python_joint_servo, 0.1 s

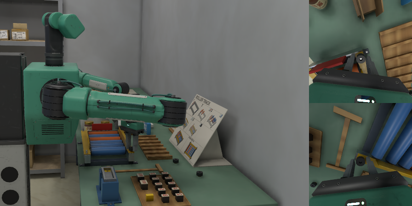R joints 87 16 -96 121 -97 85 -105, 385 22 82, 0 0 -100, -51 86 0, 35. L joints 52 86 -61 133 -99 85 108, 384 393 81, 1 0 -100, 87 -49 0, 35. Torso joints 608. Base. Camera 106 -1600 600, 22 96 -19, 97 -22 3
right.servo_j([1.513, 0.280, -1.682, 2.110, -1.690, 1.489, -1.834])
right.gripper.move(0.035)
left.servo_j([0.902, 1.492, -1.068, 2.320, -1.727, 1.481, 1.878])
left.gripper.move(0.035)
torso.move(0.608)
base.move(0.000, 0.000, 0.000)

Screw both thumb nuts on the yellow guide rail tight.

right.servo_j([1.513, 0.279, -1.682, 2.110, -1.689, 1.489, -1.837])
left.servo_j([0.902, 1.493, -1.067, 2.322, -1.729, 1.482, 1.884])
